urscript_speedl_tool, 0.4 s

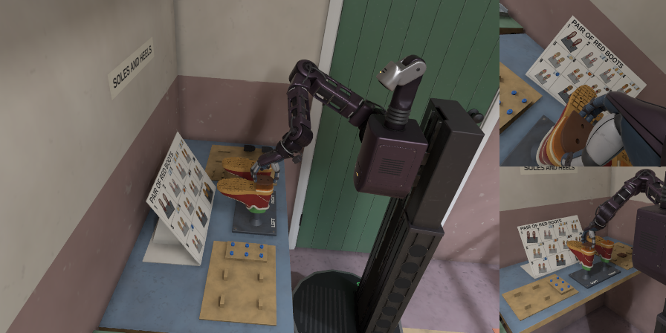R 97 702 962, -1 100 -3, -100 -1 8, 53, tips 13 6 104, 20 72 105, 5 72 105, -9 36 47, -18 35 42. Base. Camera 1676, 3 56 83, 100 -6 0

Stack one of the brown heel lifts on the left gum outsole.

speedl(in_tool([-0.002, -0.001, 0.024, 0.00, 0.00, 0.00]), a=5)
rq_move(134)
set_thumb([-0.003, 0.000, 0.001])
set_index([0.000, 0.000, 0.000])
set_middle([0.000, 0.000, 0.000])
set_ring([0.000, 0.000, 0.000])
set_little([0.000, 0.000, 0.000])
set_base([0.000, 0.000, 0.000])
